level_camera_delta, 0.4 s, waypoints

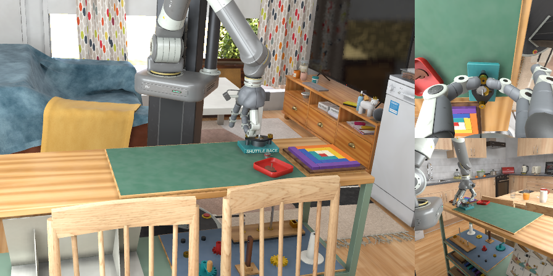R 178 583 1643, 0 100 0, -22 0 98, 10, tips 0 -18 158, 30 105 171, 0 15 160, -30 106 170. Base. Camera 1494, 2 35 94, 100 -6 0

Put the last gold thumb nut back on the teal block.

R500503500500500500490t500503498i500500500m500496498r500500500 B500500500
